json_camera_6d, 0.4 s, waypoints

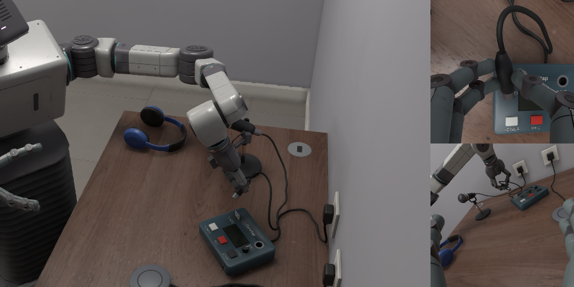R -419 75 1271, 98 -2 19, 11 88 -47, 126, tips 0 -75 146, 12 74 147, -12 74 147. L 67 105 1428, 38 67 64, 43 48 -77, 12, tips 0 18 144, 12 -14 145, -12 -9 146. Camera 1088, 3 -79 -61
{"right": {"position": [-0.419, 0.075, 1.271], "rotation": [0.154, -0.477, -0.865, 0.106, 0.878, -0.466], "gripper": 0.126, "thumb": [0.000, -0.075, 0.146], "index": [0.012, 0.074, 0.147], "middle": [-0.012, 0.074, 0.147]}, "left": {"position": [0.067, 0.105, 1.428], "rotation": [0.820, -0.563, 0.101, 0.425, 0.482, -0.766], "gripper": 0.012, "thumb": [0.000, 0.018, 0.144], "index": [0.012, -0.014, 0.145], "middle": [-0.012, -0.009, 0.146]}}

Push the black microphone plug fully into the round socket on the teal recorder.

{"right": {"position": [-0.419, 0.075, 1.271], "rotation": [0.153, -0.477, -0.865, 0.106, 0.879, -0.466], "gripper": 0.126, "thumb": [0.000, -0.075, 0.146], "index": [0.012, 0.074, 0.147], "middle": [-0.012, 0.074, 0.147]}, "left": {"position": [0.091, 0.159, 1.360], "rotation": [0.631, -0.693, -0.348, 0.268, 0.616, -0.741], "gripper": 0.000, "thumb": [0.000, -0.013, 0.127], "index": [0.012, 0.009, 0.134], "middle": [-0.012, 0.017, 0.131]}}
